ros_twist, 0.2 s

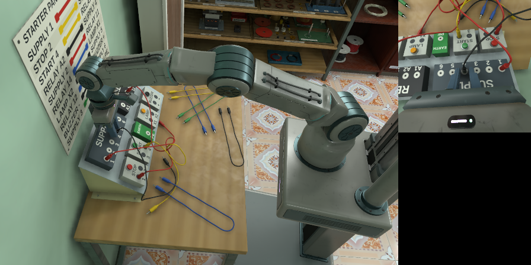R 706 101 954, -8 -2 -100, -14 99 -1, 21. Base. Camera 366 653 1692, 9 -63 -77, -98 -20 6

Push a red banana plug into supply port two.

twist: {linear: {x: 0.000, y: 0.000, z: 0.000}, angular: {x: 0.00, y: 0.00, z: 0.00}}
gripper: {position: 0.021}
cmd_vel: {linear: {x: 0.000, y: 0.000}, angular: {z: 0.00}}
